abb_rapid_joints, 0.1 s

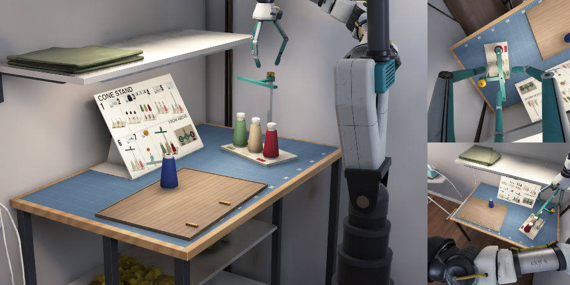R joints 130 74 -103 75 -87 112 156, 492 -535 343, 0 0 -100, 91 41 0, 70, tips 0 -42 199, 35 21 199, -35 21 199. Torso joints 292. Camera -316 1636 772, 40 -87 -30, -91 -42 0
MoveAbsJ [129.7,74.0,-103.0,74.7,-86.7,112.2,155.7], vmax, fine, tool0;
g_MoveTo 69.7;
Set_thumb [0.0,-41.6,199.2];
Set_index [35.4,20.7,199.2];
Set_middle [-35.3,21.3,198.9];
Set_torso [292.4];

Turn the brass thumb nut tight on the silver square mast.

MoveAbsJ [129.6,73.8,-102.8,75.0,-86.3,112.3,155.3], vmax, fine, tool0;
g_MoveTo 70.0;
Set_thumb [0.0,-42.2,199.2];
Set_index [35.3,21.2,199.3];
Set_middle [-35.6,21.4,199.0];
